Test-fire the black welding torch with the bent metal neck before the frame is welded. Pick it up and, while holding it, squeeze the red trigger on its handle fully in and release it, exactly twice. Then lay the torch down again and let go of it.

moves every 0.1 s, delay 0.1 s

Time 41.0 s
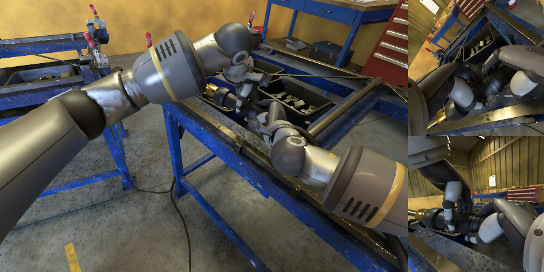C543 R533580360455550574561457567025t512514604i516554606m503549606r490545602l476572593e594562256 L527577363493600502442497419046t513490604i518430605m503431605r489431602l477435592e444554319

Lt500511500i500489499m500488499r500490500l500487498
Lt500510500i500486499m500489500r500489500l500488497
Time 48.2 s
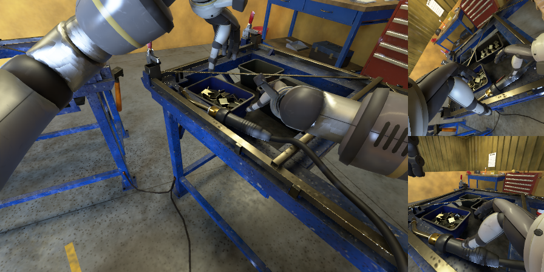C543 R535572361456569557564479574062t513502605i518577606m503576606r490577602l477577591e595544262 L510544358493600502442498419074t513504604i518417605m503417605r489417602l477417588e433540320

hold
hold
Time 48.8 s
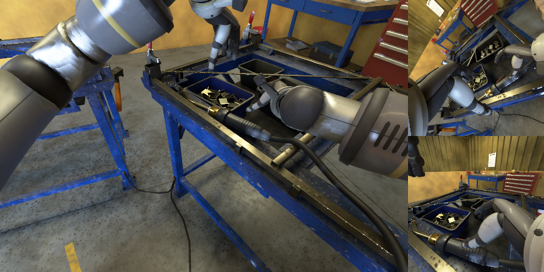C543 R535572361456569557564479574062t513502605i518577606m503576606r490577602l477576591e595544262 L510544358493600502442498419074t513504604i518417605m503417605r489417602l477417588e433540320

done
